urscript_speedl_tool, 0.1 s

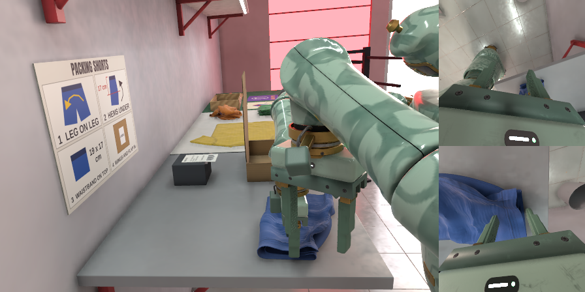R 125 406 609, 0 100 6, -12 6 -99, 58. L 114 253 396, 0 100 -1, -74 1 67, 66. Base. Camera 435, -2 29 96, 100 7 0

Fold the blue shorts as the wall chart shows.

speedl(in_tool([-0.002, -0.002, 0.033, 0.00, 0.00, 0.00]), a=5) # right
rq_move(121) # right
speedl(in_tool([0.000, 0.000, 0.000, 0.00, 0.00, 0.00]), a=5) # left
rq_move(103) # left
set_base([0.000, 0.000, 0.00])
